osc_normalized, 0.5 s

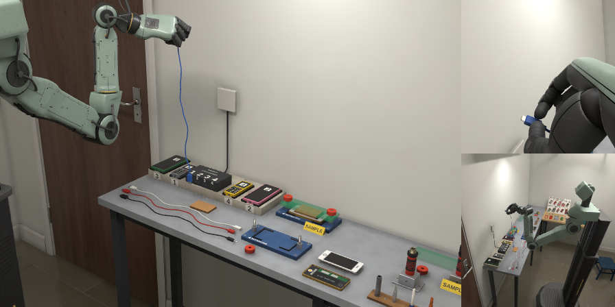R 660 -193 1361, 80 -13 -58, -1 -98 21, 0, tips 23 41 129, 25 67 131, 8 54 76, -14 52 67. Base. Camera -976 -1083 1728, 85 37 -38, 40 -92 0

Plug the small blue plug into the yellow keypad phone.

[0.102, 0.454, 0.011, 0.004, -0.020, 0.001, 1.00, -0.003, -0.012, 0.006, -0.003, 0.009, 0.006, 0.000, 0.000, 0.000, 0.000, -0.001, -0.006, 0.000, 0.000, 0.000]
